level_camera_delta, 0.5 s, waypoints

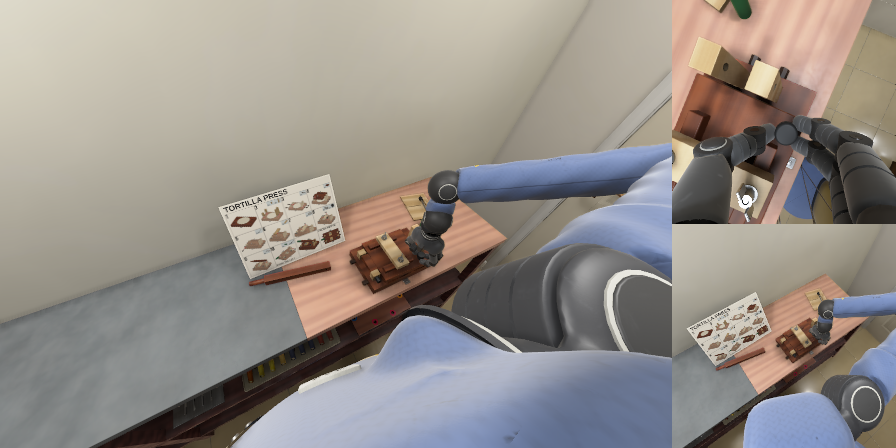R 322 729 476, 14 97 19, 70 4 -71, 19, tips 0 -21 177, 15 20 178, -15 20 178. Base. Head -30 49. Camera 1703, 0 75 66, 100 0 0

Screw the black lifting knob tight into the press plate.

R500504500499503502486t500506498i500493498m500497499 B500500500
